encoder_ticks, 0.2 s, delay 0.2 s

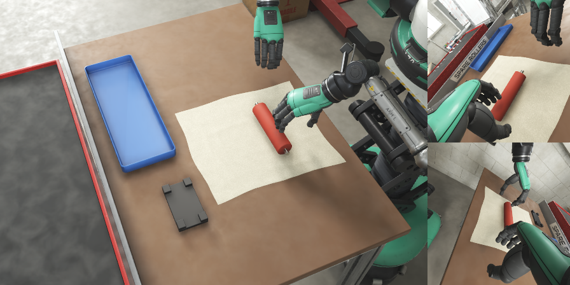R joints 74 77 -50 122 108 -70 -30, 434 -197 79, 0 1 -100, 31 95 1, 48, tips 15 17 124, 21 79 125, 4 81 125, -12 80 122, -27 83 109. L joints 86 43 -66 125 57 -82 49, 480 32 74, 3 -1 -100, -88 47 -4, 53, tips 15 -12 125, 21 -81 126, 4 -81 125, -12 -81 122, -28 -83 109. Torso joints 166. Base. Camera 943 646 948, -23 -57 -79, -93 37 0
2891,2919,1475,3437,3281,1251,1709,48,15,17,124,21,79,125,4,81,125,-12,80,122,-27,83,109,3029,2535,1298,3473,2695,1118,2604,53,15,-12,125,21,-81,126,4,-81,125,-12,-81,122,-28,-83,109,166,0,0,2048

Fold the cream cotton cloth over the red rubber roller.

2865,2913,1456,3513,3223,1302,1779,31,16,24,123,21,73,125,4,76,125,-12,75,122,-27,77,109,2990,2653,1349,3514,2857,1224,2347,53,15,-13,125,21,-81,126,4,-81,125,-12,-81,122,-28,-83,109,166,0,0,2048
